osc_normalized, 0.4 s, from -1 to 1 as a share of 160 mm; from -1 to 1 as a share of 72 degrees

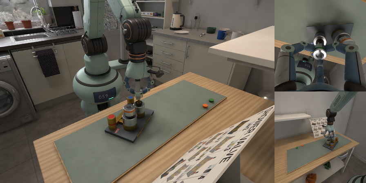R 419 46 128, 0 1 -100, 2 -100 -1, 30, tips 0 -24 132, 19 11 132, -20 11 132. Base. Camera 901 -203 469, -77 39 -51, 46 89 -2

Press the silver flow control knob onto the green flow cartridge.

[-0.001, -0.001, -0.019, 0.000, 0.000, 0.000, 0.79, 0.000, -0.006, 0.000, 0.006, 0.006, 0.006, -0.006, 0.000, 0.006, 0.000, 0.000, 0.000]
